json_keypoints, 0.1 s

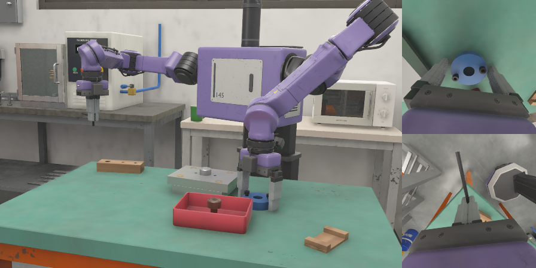R 410 -381 152, 0 0 -100, -98 21 0, 5. L 399 265 15, 0 0 -100, 21 98 0, 94. Base. Camera 1257 769 360, -77 -62 -18, -63 78 2
{"right": {"points": [410.2, -381.0, 271.9, 422.7, -383.2, 151.9, 398.2, -378.1, 151.9]}, "left": {"points": [398.5, 264.8, 135.1, 410.7, 320.5, 15.2, 387.2, 209.2, 15.0]}, "base": [0.0, 0.0, 0.000]}

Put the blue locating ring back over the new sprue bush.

{"right": {"points": [410.2, -381.0, 271.9, 420.5, -382.8, 151.9, 400.5, -378.6, 151.9]}, "left": {"points": [398.3, 264.9, 135.1, 406.4, 301.1, 15.2, 391.2, 228.9, 15.0]}}
